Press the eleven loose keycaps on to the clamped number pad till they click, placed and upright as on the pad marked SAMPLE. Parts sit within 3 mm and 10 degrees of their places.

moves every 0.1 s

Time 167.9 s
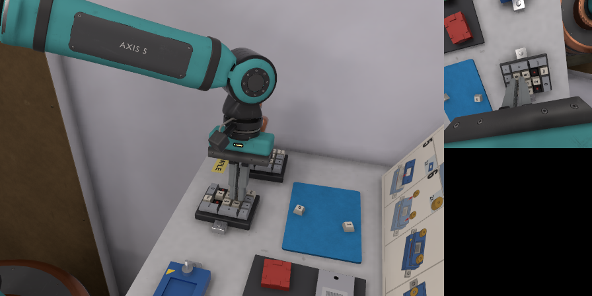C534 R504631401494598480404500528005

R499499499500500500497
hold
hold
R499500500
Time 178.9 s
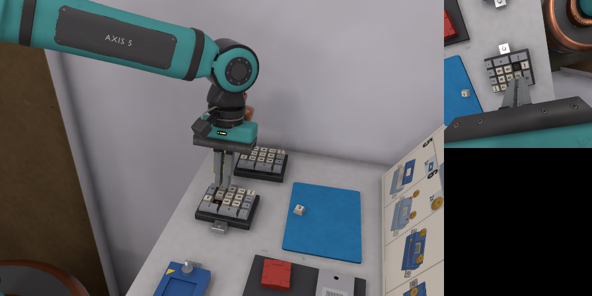C534 R497629408494598480404500529016

R528473495500505500500
R544480493500507500500
R554488491500508500500
R559495489500509500500
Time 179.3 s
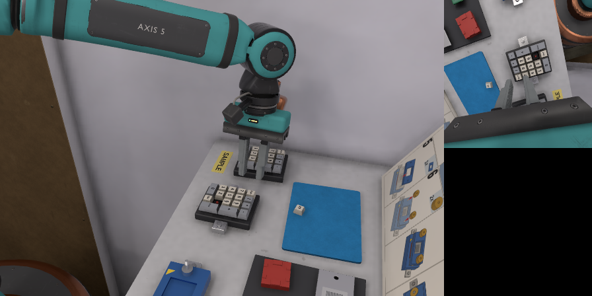C534 R513622406492598481407499537023

R560499489500509500500
R554505490500509499500
R546510492500508499500
R531515494
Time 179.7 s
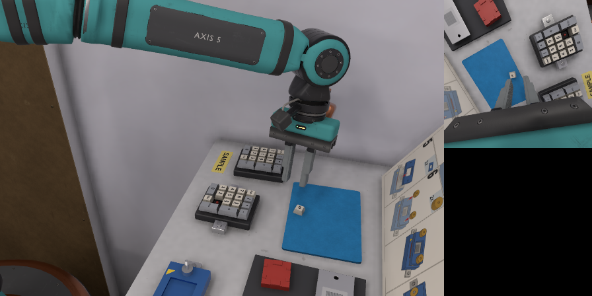C534 R532624403490598482412499547023

R517516497499503500500
R506511499
hold
hold
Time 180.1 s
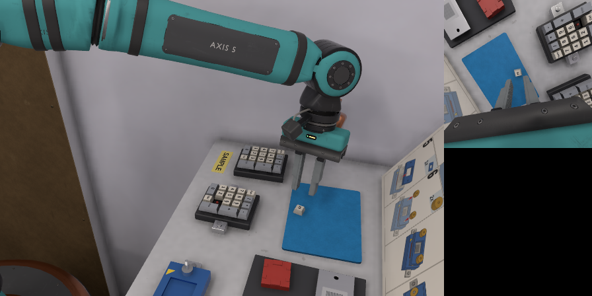C534 R535628403489598481413500548023

hold
hold
R495507494
R492515489
R491521487
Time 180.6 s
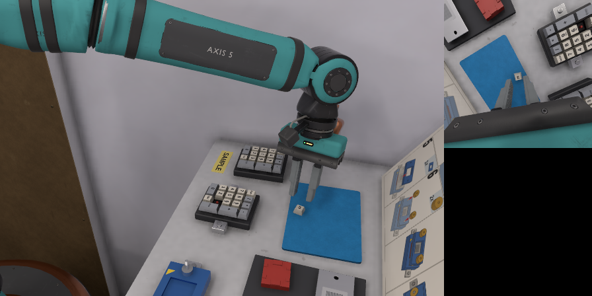C534 R533632400489598481412500548023

R493520490
R496515494
R498510497
hold
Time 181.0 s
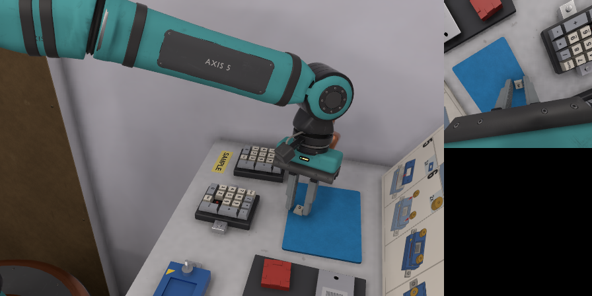C534 R532638398489598481413500548023

hold
hold
R499499499501500499496
hold
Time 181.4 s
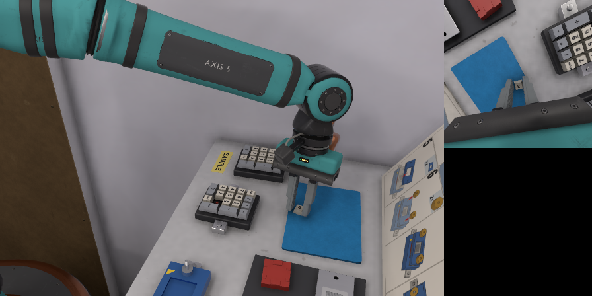C534 R532638398490598482413500548019

R499499499500500500496
R499498500500500500496
R500499500500500500496
hold
R499497500500500500496
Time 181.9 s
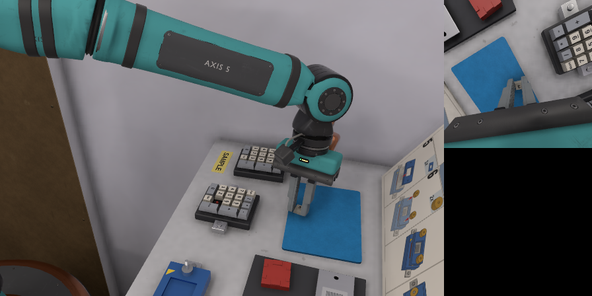C534 R532638398490598482413500548015

R499495500
R499490500
R499485499
R499480499
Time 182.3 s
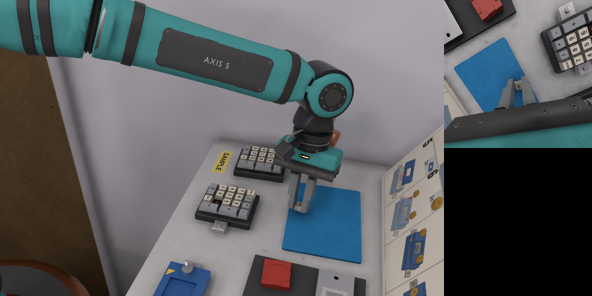C534 R532635398490598482412500548015

R499479499
R499483500
R499490500
hold
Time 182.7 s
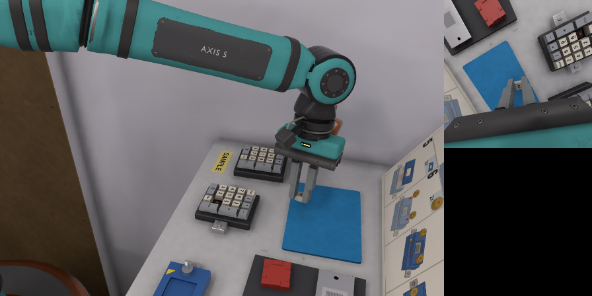C534 R532629398490598482412500548015

hold
hold
R495491500500504500500
R490485500500509500500
R481481501500517500500
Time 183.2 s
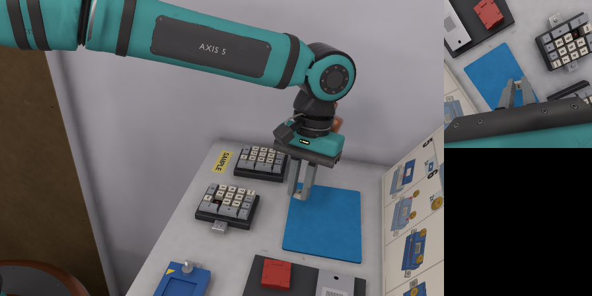C534 R531627399489598482415500552015

R474483502500523500500
R468487502500529500500
R464491503500533500500
R462494503500535500500
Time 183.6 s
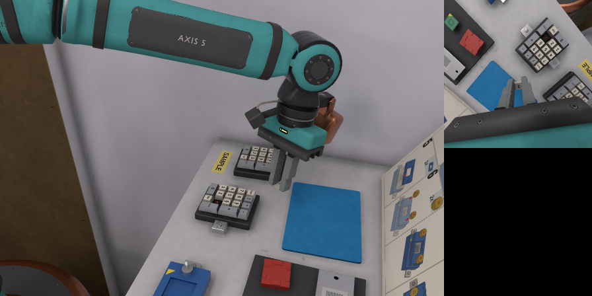C534 R521623399484598487436500577015

R462496504500535500500
R462498504500535500500
R462499504501535500500
R462500503500535500500
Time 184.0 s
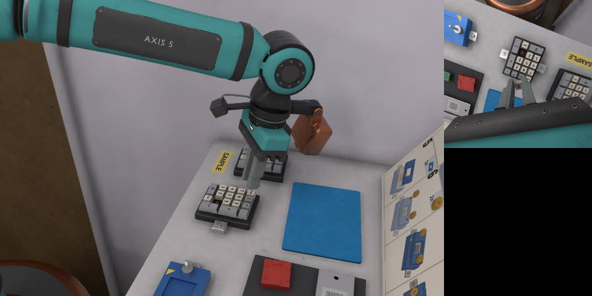C534 R507622400480598495476500597015

R463500503500534500500
R466504503500532501500
R470507503501528500500
R478512502500521500500
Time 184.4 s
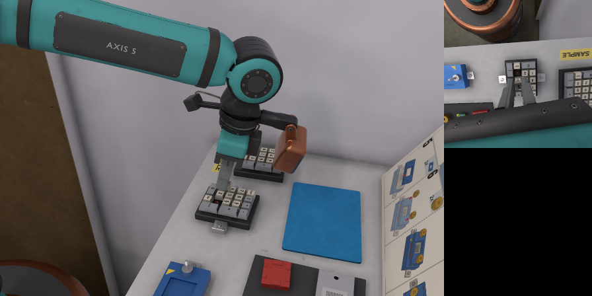C534 R495624401479598503516500599015

R485515502500513500500
R493511501500506500500
R497506500
hold
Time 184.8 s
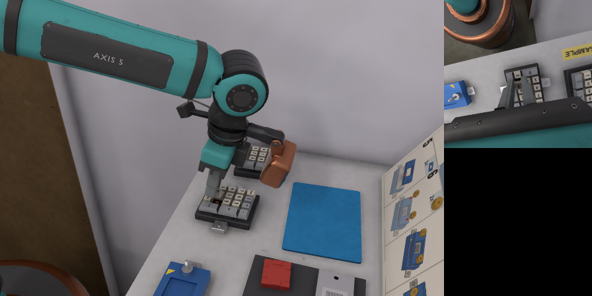C534 R492628402480598506528500596015

hold
hold
R499505500
R499511500
R499512500
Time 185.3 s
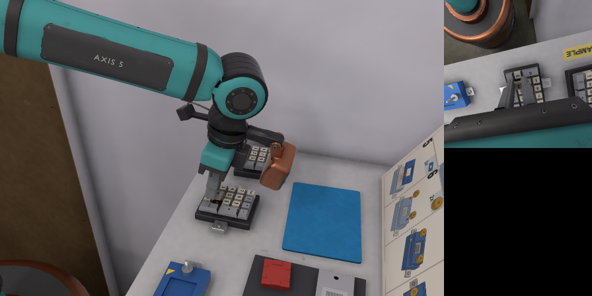C534 R492630402480598506528500596015

R500508500
hold
R499500500500500500514
R499499500500500500504
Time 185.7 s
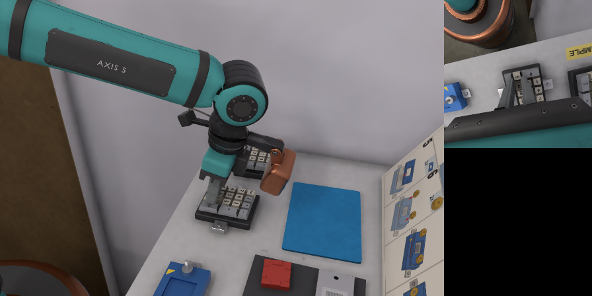C534 R492632402480598506528500596015

hold
R499499499500500500496
R499498499
R499497500500500500496
